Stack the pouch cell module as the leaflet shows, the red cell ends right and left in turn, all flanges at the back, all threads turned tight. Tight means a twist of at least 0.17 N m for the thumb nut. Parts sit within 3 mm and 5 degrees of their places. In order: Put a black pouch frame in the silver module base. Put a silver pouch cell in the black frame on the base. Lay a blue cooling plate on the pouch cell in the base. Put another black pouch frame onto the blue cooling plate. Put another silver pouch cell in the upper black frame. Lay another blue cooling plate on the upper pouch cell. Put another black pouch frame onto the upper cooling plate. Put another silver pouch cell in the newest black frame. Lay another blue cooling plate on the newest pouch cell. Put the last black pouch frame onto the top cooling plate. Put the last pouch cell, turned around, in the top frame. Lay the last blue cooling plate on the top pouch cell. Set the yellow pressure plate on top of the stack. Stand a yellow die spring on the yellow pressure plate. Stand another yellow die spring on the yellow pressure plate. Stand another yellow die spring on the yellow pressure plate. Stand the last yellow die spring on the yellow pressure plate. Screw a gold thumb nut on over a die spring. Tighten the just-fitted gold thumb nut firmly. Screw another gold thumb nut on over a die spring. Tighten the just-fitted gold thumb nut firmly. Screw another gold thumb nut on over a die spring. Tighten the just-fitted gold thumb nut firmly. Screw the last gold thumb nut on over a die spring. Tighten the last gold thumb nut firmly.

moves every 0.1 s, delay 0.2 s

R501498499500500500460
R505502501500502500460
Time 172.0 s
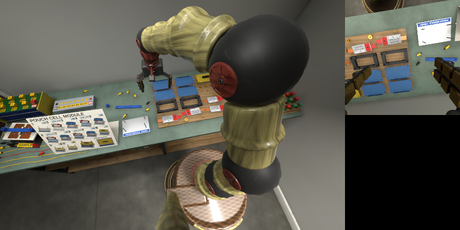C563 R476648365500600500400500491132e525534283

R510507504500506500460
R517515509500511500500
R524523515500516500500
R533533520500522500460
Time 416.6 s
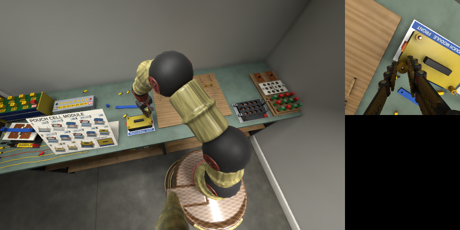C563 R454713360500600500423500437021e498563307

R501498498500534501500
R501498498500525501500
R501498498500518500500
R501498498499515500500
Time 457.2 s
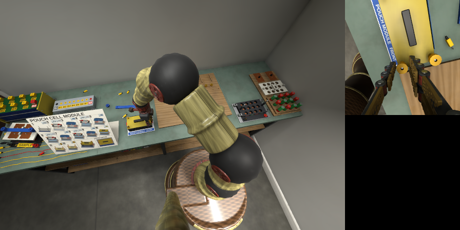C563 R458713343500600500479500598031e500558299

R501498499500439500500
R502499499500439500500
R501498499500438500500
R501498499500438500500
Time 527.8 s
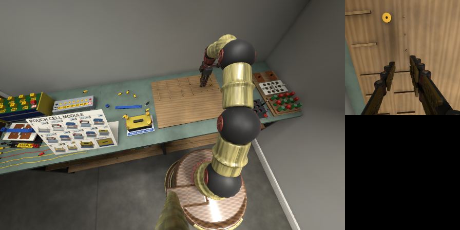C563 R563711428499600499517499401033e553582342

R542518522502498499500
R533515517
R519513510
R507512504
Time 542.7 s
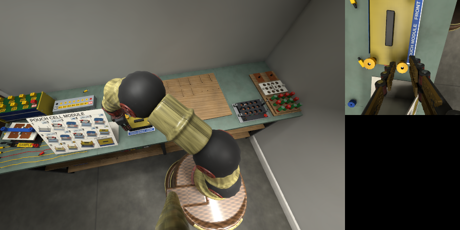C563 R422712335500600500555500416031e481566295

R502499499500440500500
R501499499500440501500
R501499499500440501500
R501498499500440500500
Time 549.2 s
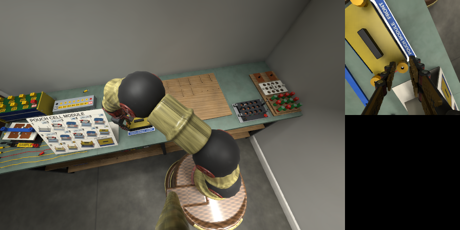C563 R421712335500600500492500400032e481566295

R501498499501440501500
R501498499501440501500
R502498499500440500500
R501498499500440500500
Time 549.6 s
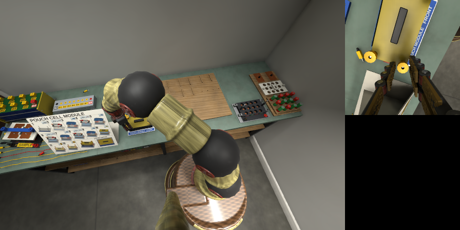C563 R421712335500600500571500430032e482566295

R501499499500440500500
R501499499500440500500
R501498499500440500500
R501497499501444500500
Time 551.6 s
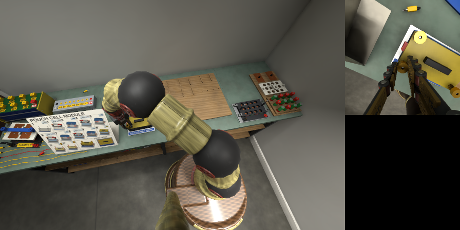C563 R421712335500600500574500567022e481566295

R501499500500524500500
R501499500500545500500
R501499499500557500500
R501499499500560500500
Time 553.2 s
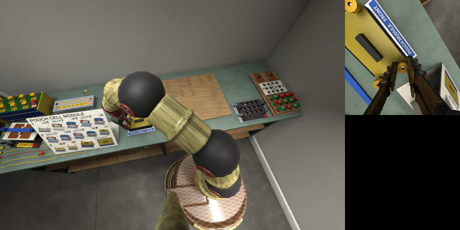C563 R421712335500600500442500419021e481567295

R500499499500560500500
R500499499500560500500
R500499499500560500500
R500499499500560500500
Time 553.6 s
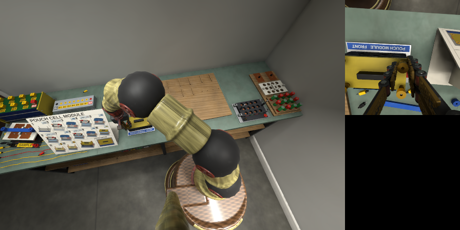C563 R421713335500600500400500492021e481567295

R500499499500560500500
R500499499500560500500
R500499499500560500500
R500499499500556500510
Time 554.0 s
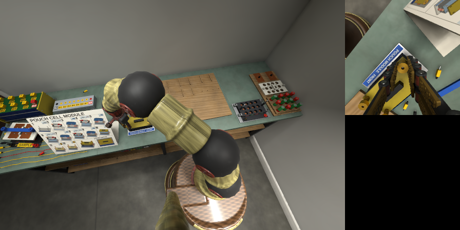C563 R421713335500600500429500571021e481567295

R500498499500536500509
hold
R500498500500502500500
hold
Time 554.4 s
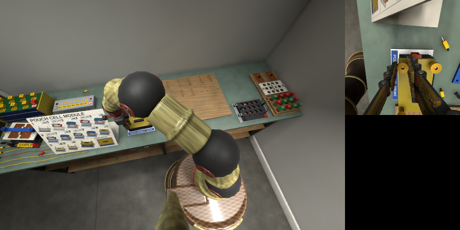C563 R421713335500600500476500597021e481567295

hold
hold
hold
R502498499501496500500
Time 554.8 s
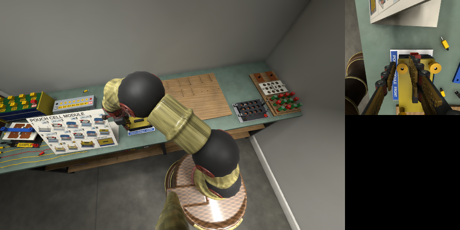C563 R421713335500600500476500597031e481567295

R501499499501476500500
R501499498500454500500
R501498499500442500500
R501498500500440500500
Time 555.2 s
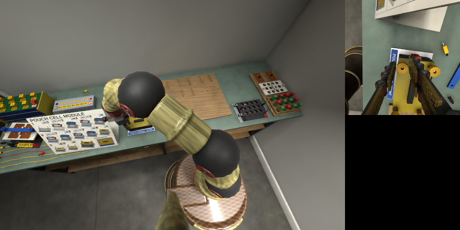C563 R421713335500600500445500584031e481567295

R501498499500440500500
R501498499500440500500
R501498499500440500500
R501498499500441500500
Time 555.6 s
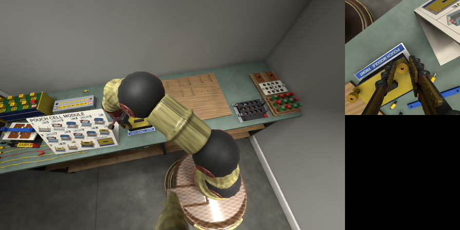C563 R421713335500600500401500512031e481566295

R501498499500441500500
R501498499500440500500
R502498499500440500500
R502498499500440500500
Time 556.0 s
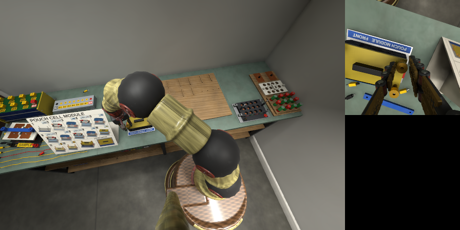C563 R421713335500600500426500433031e481566295

R501498500500440500500
R501498500500440500500
R501499499500440500500
R501498499500440500500
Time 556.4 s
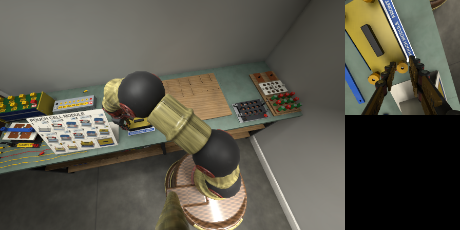C563 R421713336500600500504500400031e481567295

R501498499500440500500
R501498499500440501500
R501498499500440501500
R501498499501440500500
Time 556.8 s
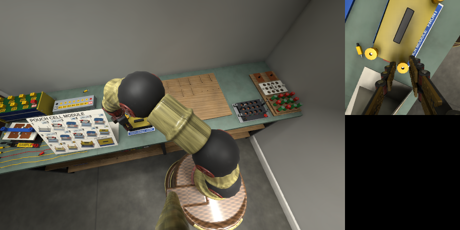C563 R421713335500600500579500438031e481567295

R501498499501440500500
R501499498500440500500
R501498499500441500500
R501498500500445500500
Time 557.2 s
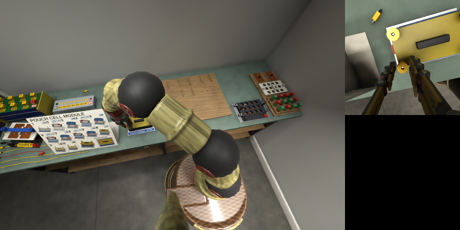C563 R421713335500600500598500520031e481567295

R501498499500464500500
hold
R501498499500498501500
hold
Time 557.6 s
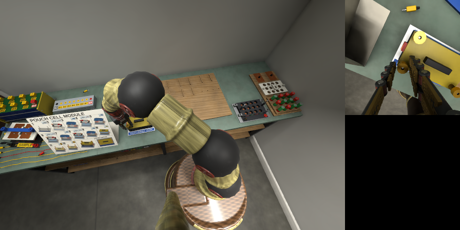C563 R421713335500600500574500567031e481567295

hold
R502498499500500500486
hold
R501498499
hold
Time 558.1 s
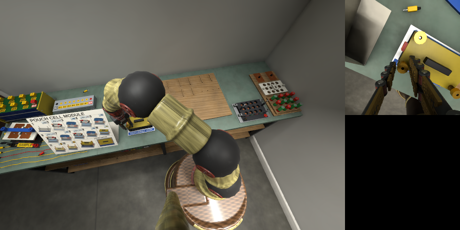C563 R422713335500600500574500567031e481566295

hold
hold
hold
hold
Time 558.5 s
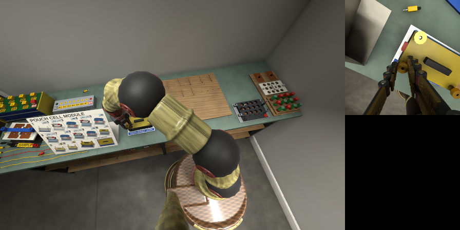C563 R421713335500600500574500567022e481566295

R501498499500504500493
R501498499500524500500
R501498499500546500500
R501498499500557500500
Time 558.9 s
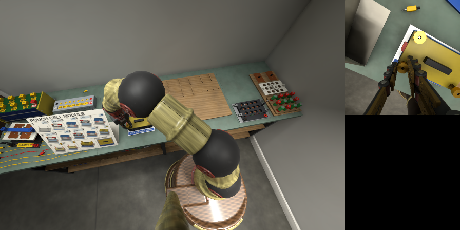C563 R421713335500600500582500557022e481566295

R501498499500560500500
R501498499500560500504
R501498499500560500500
R501498499500560500500
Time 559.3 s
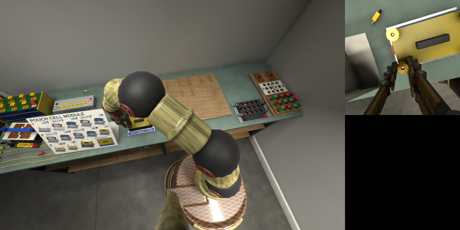C563 R421713335500600500597500476021e481566295

R501498499500560500500
R501498498500560500500
R501498498500560500500
R501498498500560500500
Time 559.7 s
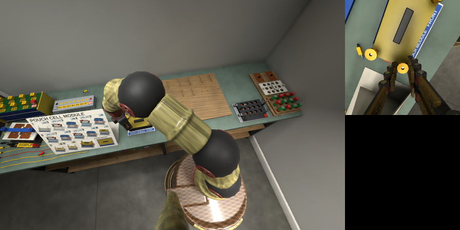C563 R421713335500600501544501410021e481566295

R500498498500560500500
R500498498500560501500
R500498499500560501500
R500498499500560501500
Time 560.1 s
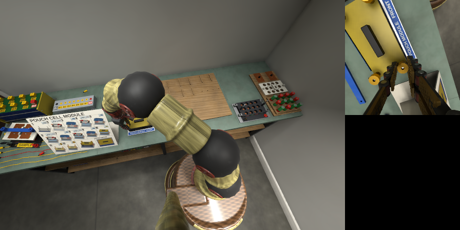C563 R421713335500600501460501408021e481567294

R500498499500560501500
R500498499500560501500
R500498499500560501500
R500498499500560501500
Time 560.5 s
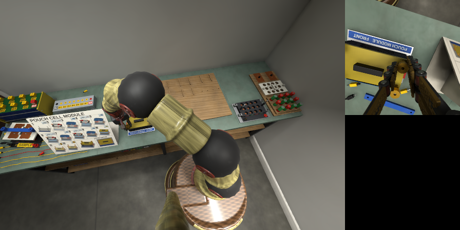C563 R422713335500600501404500471021e481567295

R500498499500560501500
R500498499500560501500
R500498500500560501500
R500498500500560501500
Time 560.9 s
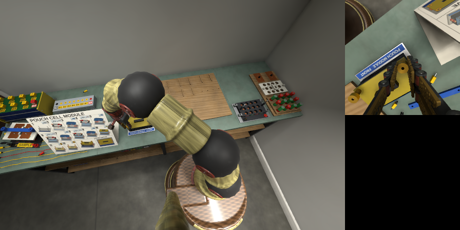C563 R422713335500600500416500554021e481567295

R500498500500556501510
R500498500500536501509
R501498500500514500500
hold
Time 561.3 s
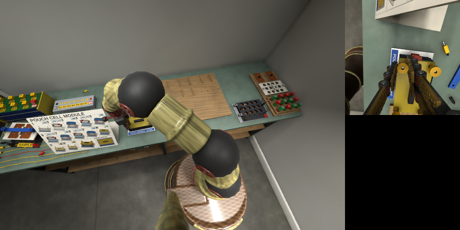C563 R421713335500600500474500596021e481567295

hold
R501498499
R501498498501496501500
R501498498501476501500
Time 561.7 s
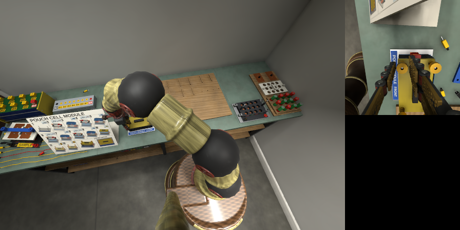C563 R422713335500600500476500597031e481567295

R501498499500455500500
R501498500500443500500
R501499500500441500500
R502499499500441500500
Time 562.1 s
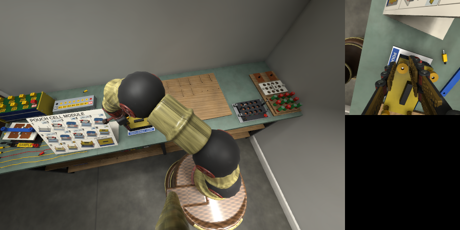C563 R421713335500600500429500571031e481567295

R501498499500441500500
R501497499500441500500
R501498499500441500500
R501498499501441500500
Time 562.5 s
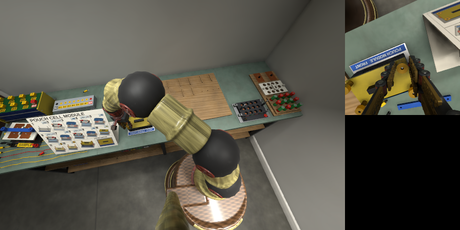C563 R421713335500600500400500493031e481567295

R501498499501441500500
R501498499500441500500
R502499499500441500500
R501498500500441500500
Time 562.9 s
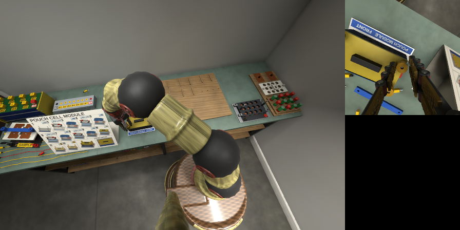C563 R421713335500600500440500420031e481567295

R501498499500441500500
R501498499500441500500
R502499499500441500500
R501498499500441500500
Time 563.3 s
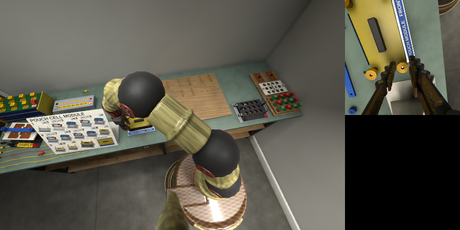C563 R421713335500600500521500402031e481567295

R501498499500441500500
R501498499501441501500
R501498499501442501500
R501498499500442500500
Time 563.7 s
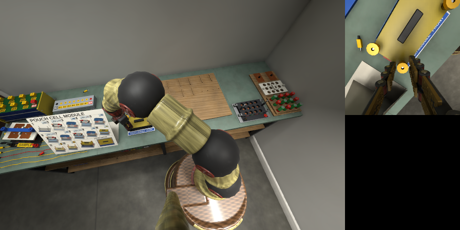C563 R422713335500600500587500451031e481567295

R501498499500441500500
R501498499500441500500
R501498499500445500500
R501498499500465500500
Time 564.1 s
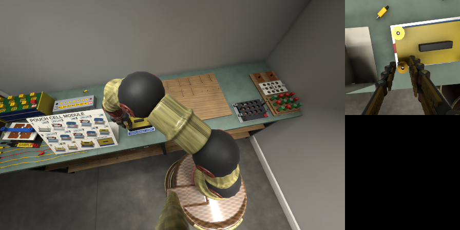C563 R422713335500600500594500533031e481567295

R501498499500486500500
hold
hold
R501498499500500500469
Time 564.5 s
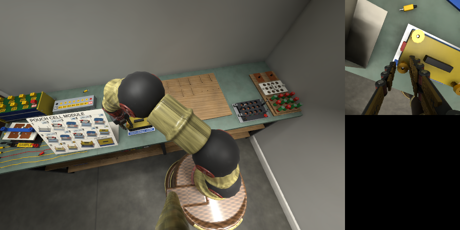C563 R421713335500600500579500561031e481567295

hold
hold
hold
hold
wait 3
